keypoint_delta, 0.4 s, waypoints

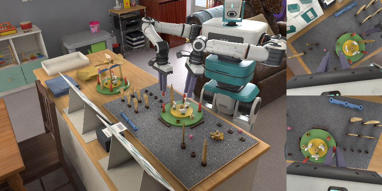R 63 726 1253, 0 100 1, -55 -1 83, 12. L 179 649 1064, -19 98 -1, -15 -1 99, 34. Base. Camera 889, -4 52 85, 100 7 0

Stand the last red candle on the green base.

R560535369493500507507500486 L519511360499502487524501494 B500500500
